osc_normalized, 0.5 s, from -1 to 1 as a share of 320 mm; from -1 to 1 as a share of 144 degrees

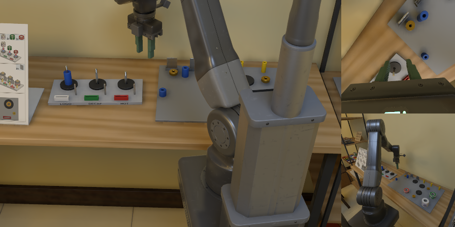R 586 174 122, 0 0 -100, -77 -64 -1, 40. Base. Camera -807 298 975, 77 -12 -62, -14 -99 1

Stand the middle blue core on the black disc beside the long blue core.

[0.010, -0.361, -0.073, 0.001, 0.001, -0.110, 0.27, 0.000, 0.000, 0.000]
